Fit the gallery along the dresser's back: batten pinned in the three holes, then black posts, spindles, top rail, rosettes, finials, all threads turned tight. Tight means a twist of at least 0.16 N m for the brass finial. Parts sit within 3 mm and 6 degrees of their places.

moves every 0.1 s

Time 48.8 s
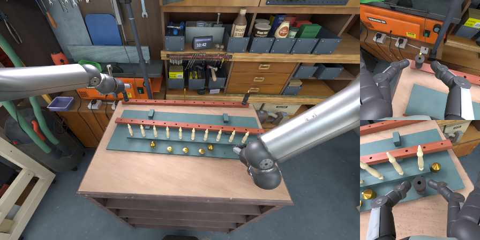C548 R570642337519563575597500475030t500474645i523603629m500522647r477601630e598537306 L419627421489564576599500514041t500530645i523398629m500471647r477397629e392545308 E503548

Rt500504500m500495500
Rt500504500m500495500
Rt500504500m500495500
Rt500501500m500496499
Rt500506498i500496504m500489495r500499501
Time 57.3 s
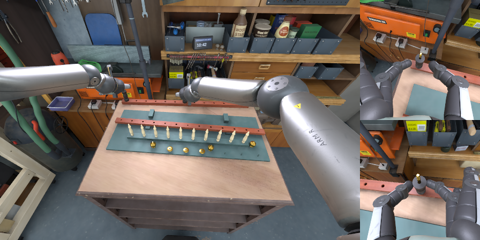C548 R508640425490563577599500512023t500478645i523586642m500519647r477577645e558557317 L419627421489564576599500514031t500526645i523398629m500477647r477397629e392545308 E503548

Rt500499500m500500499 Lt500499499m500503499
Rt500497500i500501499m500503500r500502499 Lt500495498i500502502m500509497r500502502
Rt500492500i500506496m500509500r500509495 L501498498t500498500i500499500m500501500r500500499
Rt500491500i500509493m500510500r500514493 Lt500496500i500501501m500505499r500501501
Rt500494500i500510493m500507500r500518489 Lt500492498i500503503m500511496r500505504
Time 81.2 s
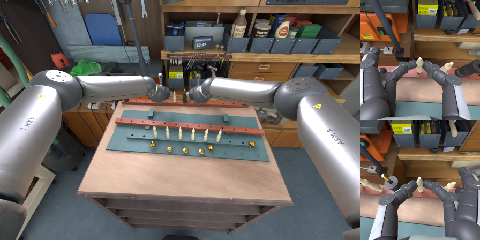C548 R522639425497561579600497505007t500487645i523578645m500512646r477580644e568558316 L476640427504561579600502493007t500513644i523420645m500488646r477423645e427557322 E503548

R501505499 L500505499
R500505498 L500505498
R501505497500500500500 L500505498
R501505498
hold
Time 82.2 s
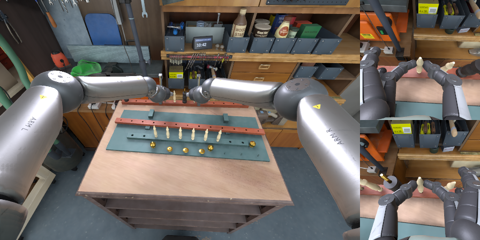C548 R522639425497561579600497505010t500486645i523578645m500514647r477581644e568558316 L476640427504562579600503493010t500514645i523420644m500486646r477423645e427557322 E503548

R502478499t500499500 L499479498t500501500
R505470498m500500499 L496470497m500500499
R508474498t500497500i500502499m500503500r500501499 L492474498t500503500m500497500
R511484499t500494500i500511494m500506500r500510494 L490483499t500506500i500489494m500495500r500488493
R511493500i500517491r500513492 L490493500i500484490r500486492
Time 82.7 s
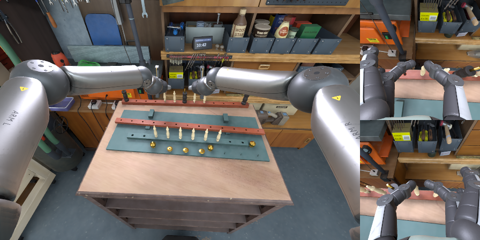C548 R526628425498561579600497505017t500482645i523584642m500517646r477586641e573551316 L473629427504561579600503493017t500518645i523414642m500483646r477417643e422550322 E503548

R509500500501500500500t500496500i500515491r500513491 L492500500i500485490m500497500r500486492
R505504500i500512491r500512491 L496504499i500489492r500488492
R502506499i500509493r500510493 L499505499501500500500i500492494r500490493
R500507497t500499500 L500507498i500495495r500491493
R500510497i500504497r500504497 L500508497i500497497
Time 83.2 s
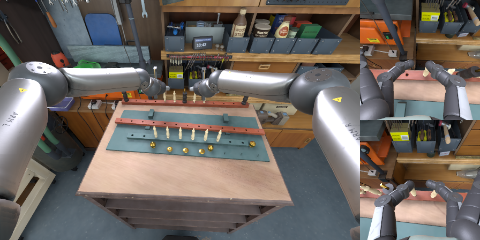C548 R527630425498560580600497505022t500480645i523601630m500519646r477601631e574552315 L471631427504561580600502493021t500520644i523400631m500481646r477401632e421551321 E503548

R501513497 L499510497t500501501
R501517497 L499513499t500502501
R501520498 L499516500i500499499r500499499
R501522499t500497501 L499517500t500503501
R501518499498500499500t500496501 L500514500t500504502
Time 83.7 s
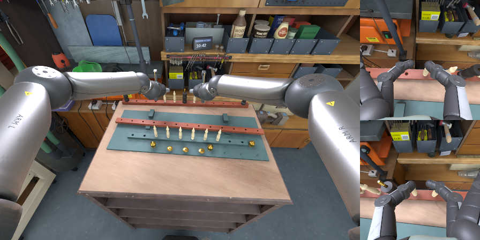C548 R527634427497559581600499505019t500482643i523603629m500519646r477603629e573556317 L471634429505559580600501493020t500518644i523398629m500481646r477398629e422554323 E503548

R502515498t500494502 L500511499t500505502
R502507499t500493503 L499506499
R501498499t500493503 L499500500t500506502
R500493499t500493503 L500495500
R500490499 L500492498
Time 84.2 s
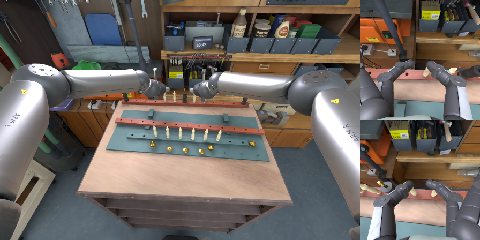C548 R527632425497561579600498505025t500477646i523603629m500519646r477603629e574554315 L471633427504561579600502493024t500523645i523398629m500481646r477397629e421552321 E503548

R500490497 L500492497t500503501
Rt500502499 Lt500501501
Rt500503499 L500496496500500500500t500498500
Rt500503499 L500498498t500497499
hold
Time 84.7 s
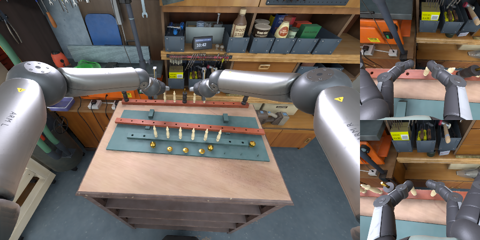C548 R527630425498561580600498505024t500477645i523603629m500519646r477603629e575552315 L471631427504561579600502493024t500523646i523398629m500481646r477397629e421551321 E503548

hold
R501500499 L500500499
R501500499 L500500498
hold
hold
hold
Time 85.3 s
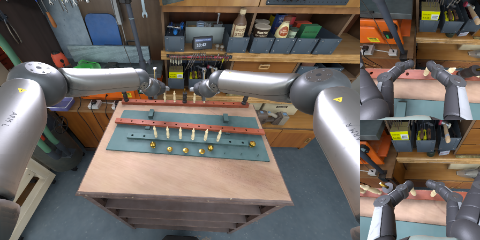C548 R528631425498561580600497505024t500478645i523603629m500519646r477603629e574552315 L471632427504561579600503493023t500522645i523398629m500481646r477397629e421551321 E503548

L501501501
L502502502
L502504501
L501505499
L500508497
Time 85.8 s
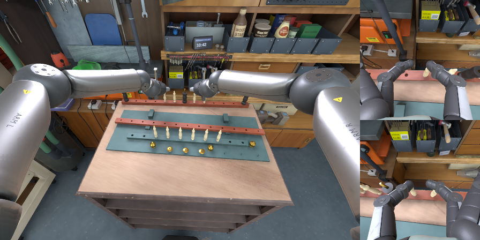C548 R528631425498561580600497505024t500478645i523603629m500519646r477603629e574552315 L471633428504561579600502493022t500521645i523398629m500481646r477397629e422553321 E503548

L498511495
hold
hold
L499506498
L499501498t500502501
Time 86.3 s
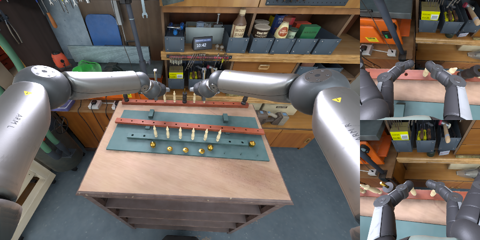C548 R528631425498560580600497505024t500478645i523603629m500519646r477603629e574553316 L471634428505560580600501493021t500520644i523398629m500481646r477397629e422554322 E503548

L499496498
L499492497t500503502
hold
L500495498t500501500
Lt500499499
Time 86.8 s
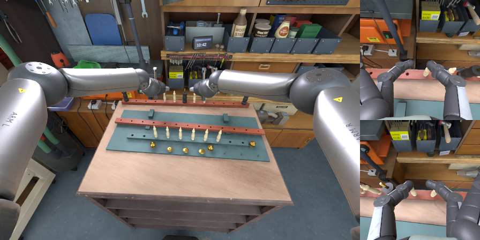C548 R528631425498561580600497505024t500478645i523603629m500519646r477603629e574552315 L471632427504561579600502493024t500522646i523398629m500481646r477397629e421551321 E503548

hold
hold
hold
R500499498 L500498498
hold
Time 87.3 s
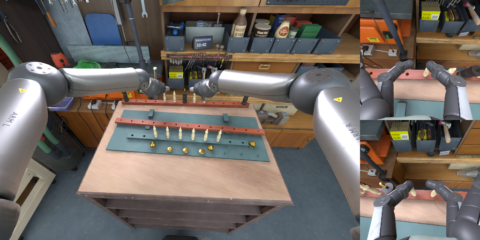C548 R528631425498561580600497505024t500478645i523603629m500519646r477603629e574552315 L471632427504561579600503493022t500521645i523398629m500481646r477397629e421551321 E503548

hold
hold
L500499498
hold
R500497494 L500497494
R500493486 L499493487
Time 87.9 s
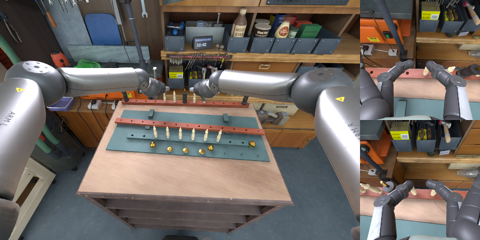C548 R527630423497561579600497505024t500478645i523603629m500519646r477603629e575552315 L471631425504561579600502493022t500521645i523398629m500481646r477397629e420551320 E503548

R503491474 L499491476
R506493460500501500500 L499492464
R509495451500502500500 L499494455
R512498448500503501500 L499498450499499499500
R513500448499503501500 L499500449
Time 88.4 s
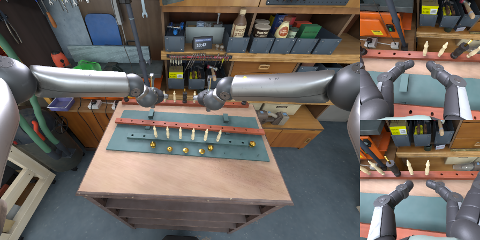C548 R531628404499560580600498503024t500478645i523603629m500519646r477603629e589546311 L470628407504561579600502493022t500521645i523398629m500481646r477397629e408546317 E503548

R513501446499503501500e522494490 L499501448e484495493
R512500447500503500500 L499501449
R513500447500503500500 L498501449500499500500
R513501446499503501500 L498501448499499499500
R512500447499503501500 L499500448
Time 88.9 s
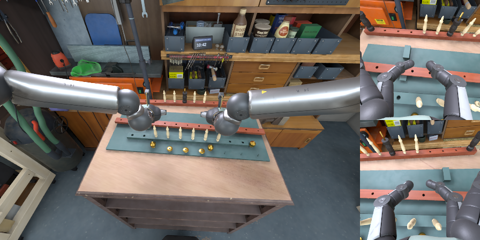C548 R538628372503561579600500497024t500478645i523603629m500519646r477603629e601544305 L469628376505561579600500494022t500521645i523397629m500481646r477397629e400544313 E503548

R512501447499503500500 L499500448
R512502446499504500500 L500501448499499500500e510504506
R512506452e493507505 L500507455e516506509
R511515465500503500500e489508507 L500517469500499500500
R508521481e490508506 L500522485
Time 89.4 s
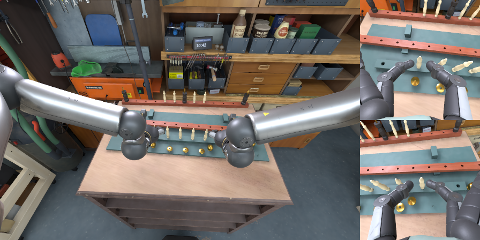C548 R544633349506561579600501492024t500478645i523603629m500519646r477603629e602548306 L469633355505562579600499495022t500521645i523397629m500481646r477397629e403549316 E503548

R504520497e498506502 L500519498
R501513504e503505498 L500512503
L500504501
R500500498
hold
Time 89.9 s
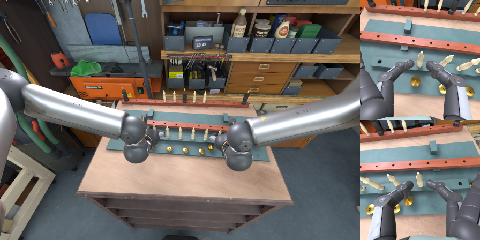C548 R545637350507561579600500492024t500478645i523603629m500519646r477603629e602549305 L469637356504562579600500495022t500521645i523397629m500481646r477397629e403551315 E503548

hold
hold
hold
R498499498
R498498497
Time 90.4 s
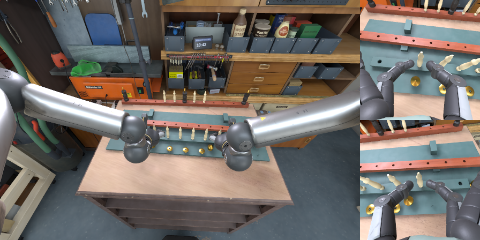C548 R545637350506562579600500492024t500478645i523603629m500519646r477603629e601549305 L469637356504562578600500495022t500521645i523397629m500481646r477397629e403551315 E503548

hold
hold
hold
R500503503 L501503503
R500507508 L501507508
R500508510 L501509510
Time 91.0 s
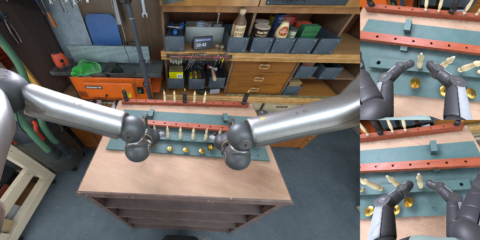C548 R545638352507561579600500491024t500478645i523603629m500519646r477603629e602549305 L469639358504562578600500495022t500521645i523397629m500481646r477397629e403551316 E503548

R500507508 L501507508
R500504504 L501503504
hold
hold
hold
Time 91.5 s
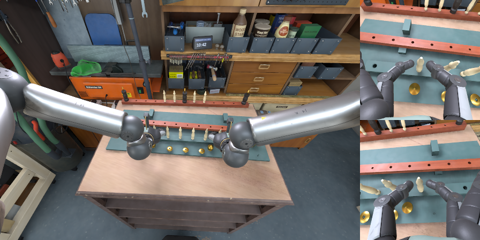C548 R545641354507562579600500492024t500478645i523603629m500519646r477603629e602549305 L469641360504562578600500495022t500521645i523397629m500481646r477397629e403551315 E503548

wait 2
Rt500504499m500497500 Lt500497500m500502500
Rt500506499m500496500 Lt500495500m500504500
Rt500505500m500496500
Rt500505500m500496500 Lt500496500m500504500
Rt500504500m500496500 Lt500496500m500504500
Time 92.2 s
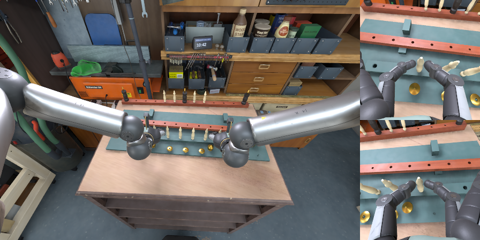C548 R545641354506562579600500492014t500483645i523603629m500515646r477603629e602549305 L469641360504562578600500495014t500517645i523397629m500485646r477397629e403551315 E503548

Rt500505500m500496500 Lt500496500m500504500
Rt500505500m500496500 Lt500496500m500504500
Rt500502499m500496498 Lt500498499i500501501m500504498r500501501
Rt500506497i500498502m500488495r500497502 Lt500493497i500504503m500512495r500505504
Rt500511495i500494505m500481491r500494505 Lt500488494i500506505m500519490r500506505
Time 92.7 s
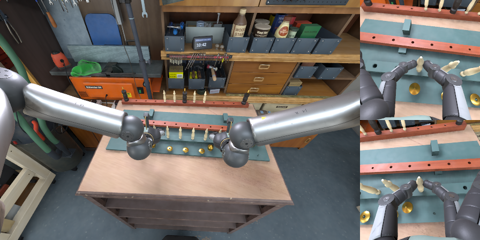C548 R545641354506562579600500492009t500486645i523602630m500512646r477602630e602549305 L469641360504562578600500495009t500514645i523399630m500488646r477399630e403551315 E503548

R500493499t500513494i500492506m500480491r500494505 L500494499t500487494i500506505m500519491r500506505
R500484499t500513494i500493505r500494505 L500485499i500506505m500519491r500506505
R500476505i500494505r500494505 L500477504i500506505r500506505
R501473516i500493504r500493505 L498473514500499500500i500507504r500507505
R502478531500501500500i500493504r500493505 L496478529i500507504r500507504
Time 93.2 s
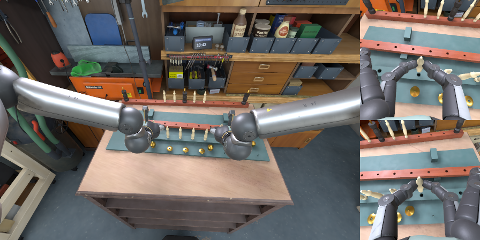C548 R545632358506561579600500492007t500487644i523593637m500511646r477593637e604544303 L469633364504562579600500495007t500513644i523408638m500488645r477408638e401546315 E503548

R504491544i500496503 L494490544500499500500i500507504r500505503
R504499553r500496502 L493498552500499500500i500507504r500505503
R505501557 L492501555500498500500i500507504r500506503
R505501556 L492501555i500507503
R506501555r500496502 L493501554500499500500i500506503r500504502
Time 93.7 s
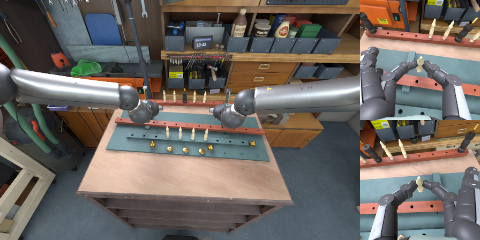C548 R548630386507562578600500490007t500487644i523588640m500511646r477586641e603542304 L465631391501562578600500498007t500513644i523419643m500488645r477418643e402545314 E503548

R505500554501500500500r500495503 L493500552501499500500r500504502
R505500554501501500500 L493500552501499500500
R504503553 L493504551
R503509548 L495509547500499499500
R503512539 L497512537
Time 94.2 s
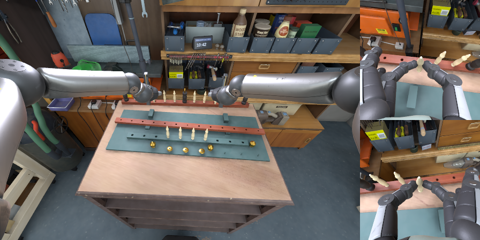C548 R551632415508562578599500490007t500487644i523589640m500511646r477581644e590548310 L461633420500562578600500501007t500513644i523423645m500488645r477421645e412549319 E503548

R502513525 L500512523
R501509512 L501509511
R500503502
hold
hold
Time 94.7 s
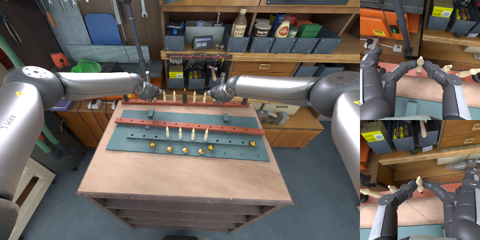C548 R551636423508561579599500490007t500487644i523589640m500511646r477581644e585553312 L461637427500562578600499501007t500513644i523423645m500488645r477421645e417553320 E503548

hold
hold
hold
R501499499
R501499498
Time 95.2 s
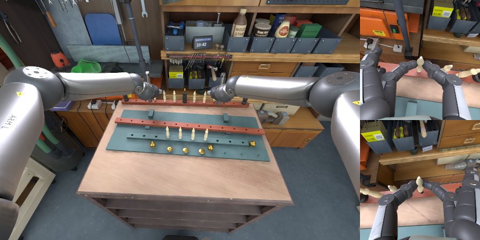C548 R551637423508561579599500490007t500487644i523589640m500511646r477581644e585553312 L461638427500562578600499501007t500513644i523423645m500488645r477421645e418554320 E503548

R501499498
hold
L500499499
hold
R500502499500500499500 L501502499501500501500
R500504499501500498500 L501504499
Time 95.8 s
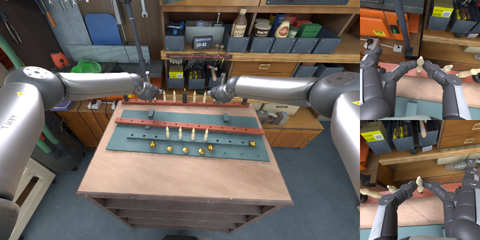C548 R552637423508561579599500490007t500487644i523589640m500511646r477581644e584553312 L461638427499562579600500501007t500513644i523423645m500488645r477421645e418554320 E503548

R500506499 L500506499501500501500
R500506499 L500506499
R500506498 L500505498
R500506497 L500505498
L500506498
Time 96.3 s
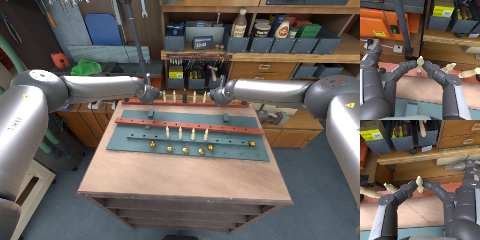C548 R552640424509560579599499489007t500487644i523589640m500511646r477581644e583555313 L461640428499561579600501501007t500513644i523423645m500488645r477421645e419556321 E503548

hold
hold
R500504499 L500504499
Rt500509496m500485493 L500503499t500491496m500514494r500501500
R500501499t500503499m500495498 L500501499t500497499m500505499
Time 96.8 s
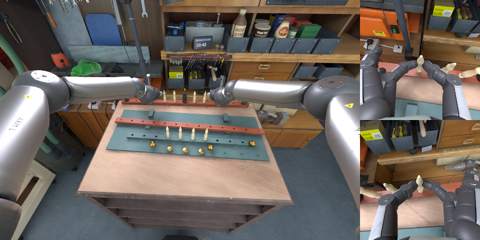C548 R552640424509560579599499489007t500487644i523589640m500511646r477581644e583555314 L462641428499561579600501501007t500513644i523423645m500488645r477422645e419556321 E503548

R500498498t500499500m500501500 L500498498t500501500m500499500r500499500
R500495499 L500495498r500499500
R500490499t500499500 L500490499t500501500
R501478498t500499500m500501500 L499479498t500501500m500500499
R504471497t500497500m500503500 L496471498t500503500m500497500
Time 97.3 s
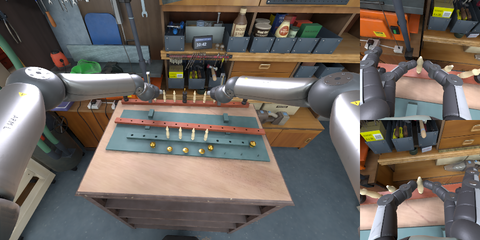C548 R552636423509561579599499490010t500485644i523589640m500513646r477581644e585552312 L461637427499561579600501501010t500515644i523423645m500487646r477421645e418553320 E503548

R509474497t500495500i500505497m500505500r500507496 L492474498t500504500i500497499m500496500r500497498
R511484498t500495500i500506496m500505500r500512493 L490483499t500505500i500487493m500495501r500487493
R511493500r500516489 L490493500i500484491r500486492
R509500500501500500500t500497500i500509493r500513490 L491500500501500500500i500482488r500487491
R505503499i500508493 L495504499i500488491m500498500r500490493
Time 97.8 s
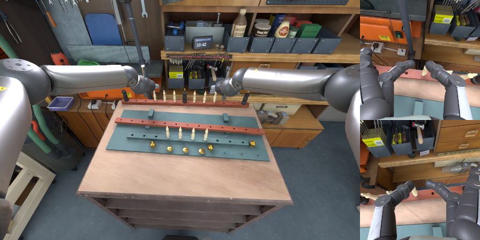C548 R557628423509560579599499490021t500480644i523595636m500519646r477595636e589548311 L457629427499561579600501501020t500520644i523407637m500482646r477408638e413549319 E503548

R502505498i500505495r500507495 L498505499i500491493r500490492
R500507498i500504496 L500506498m500499500
R500509498i500504496r500506495 L500511497t500501501
R500513497t500499501i500504497 L500515497t500502501
R500517498 L499517498
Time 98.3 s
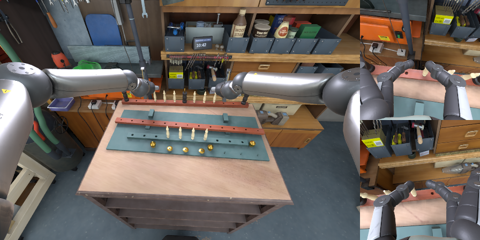C548 R557631424509559580599500489021t500480644i523597634m500519646r477602629e589550312 L457631428499559581600500501021t500520644i523398630m500481646r477398630e413551320 E503548

R500519499 L499520499
R500520498i500504496 L499520499
R500518497 L499519497t500503502
R500516498t500497502i500504496 L499517497t500504502
R501510499t500496502i500502498 L499511499
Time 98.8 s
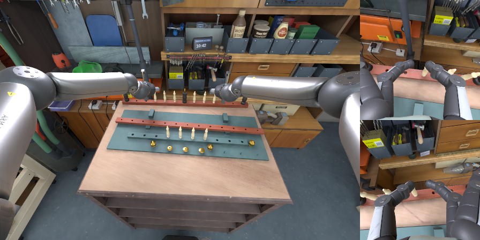C547 R557633425508558581599501489020t500481644i523599632m500519646r477603629e588552314 L457633430500558581600498501021t500519644i523398630m500481646r477398630e414553322 E503548

R501502499 L499504500t500505502
R501497499t500495502 L499498499t500505503
R500493499 L499494498
R499493497i500503498
R500494496t500499500 L500494496t500499499
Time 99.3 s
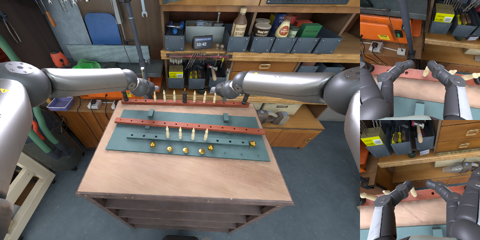C548 R557631423509560580599499490024t500477646i523598633m500519646r477603629e589549310 L456632427499561580600500501026t500524647i523398630m500481646r477398630e413550318 E503548

Rt500502499i500504496 Lt500497498
Ri500503497
R500499499
L500500500i500499499
R500501501 L500500501
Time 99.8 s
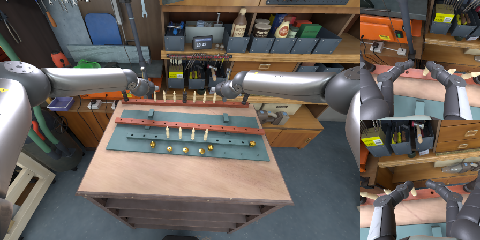C548 R557630423509560580599499490023t500478645i523602629m500519646r477603629e590548311 L456631427499561580600501501023t500521645i523398629m500481646r477398630e413550319 E503548

R500502503 L501501504
R500503503 L502503504
R500505501 L502505501
R500507498 L500508498
R500509495 L498510494
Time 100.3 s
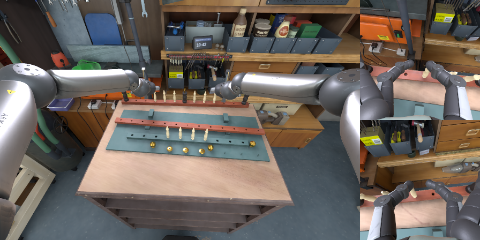C548 R557633424509560580599499490023t500479645i523602629m500519646r477603629e588551311 L457633429499560580600500501022t500521645i523397629m500481646r477398630e415552319 E503548

R500509494 L497510492
R500509495 Lt500501501
R501506498 L499507498t500502501
R501502500 L499503500
R501497500 L500498500t500503502
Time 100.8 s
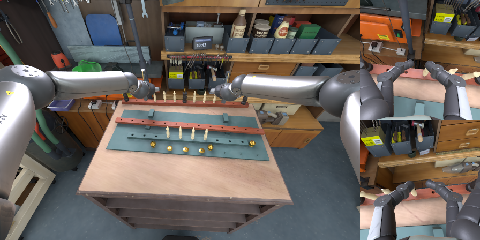C548 R557633424509559580599499490021t500480644i523602629m500519646r477603629e589551312 L457633428499560580600500501021t500520644i523397629m500481646r477398630e414552320 E503548

R501492499t500498501 L499493499e503494502
R500490498 L500492498e503495501
Le504498501
Rt500499500 L500496497t500499499
Rt500501500
